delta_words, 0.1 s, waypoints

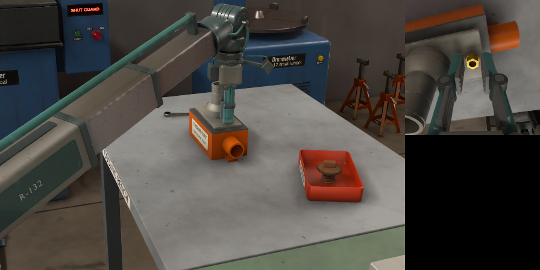R 67 531 1337, 0 100 0, 17 0 -99, 21. Base. Camera 635, 1 40 92, 100 -2 0

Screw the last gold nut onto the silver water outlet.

R right 0 tipaway 0 close 21 B500500500
